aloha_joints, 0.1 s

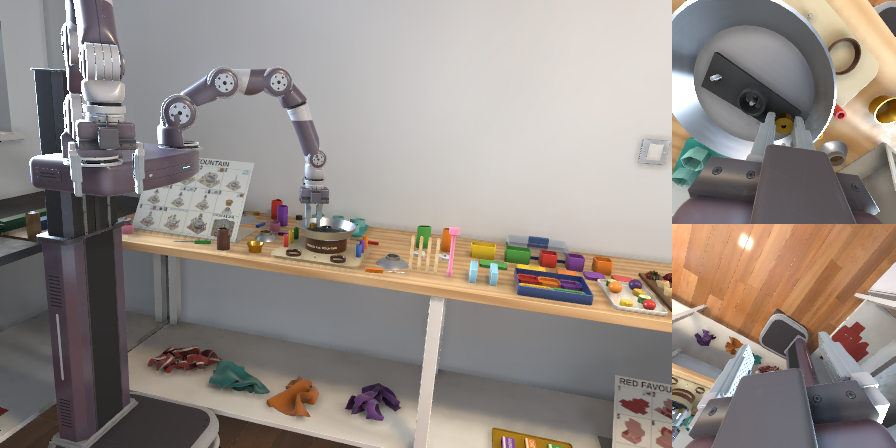R joints 46 7 13 120 0 41 0, 277 -408 1136, 0 0 -100, -71 -70 0, 94. L joints 31 54 19 83 0 23 -95, 430 411 893, 0 0 -100, -90 -44 0, 26. Torso joints 824. Base. Camera 922 -1208 1337, -24 94 -25, 96 26 6
[0.542, 0.944, 0.339, 1.451, 0.000, 0.404, -1.658, 0.27, 0.797, 0.123, 0.221, 2.088, 0.006, 0.712, -0.005, 1.00, 0.824, 0.000, 0.000, 0.000]

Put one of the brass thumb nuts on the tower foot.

[0.540, 0.941, 0.344, 1.448, 0.003, 0.406, -2.146, 0.17, 0.798, 0.123, 0.221, 2.087, 0.006, 0.712, -0.006, 1.00, 0.824, 0.000, 0.000, 0.000]
